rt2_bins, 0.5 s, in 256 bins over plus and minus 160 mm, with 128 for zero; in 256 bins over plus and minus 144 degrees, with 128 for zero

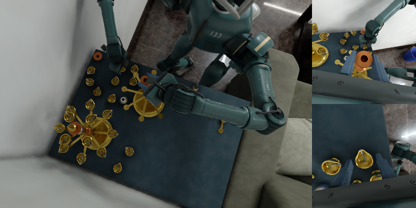R 451 -209 39, 0 0 -100, -92 -39 0, 54. L 465 22 376, 7 -76 -64, -100 -9 -1, 36. Base. Camera 596 225 1120, -13 -15 -98, -74 68 0

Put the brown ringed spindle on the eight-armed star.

0 128 128 121 128 128 128 131 128 128 52 128 128 128 255 128 128 128
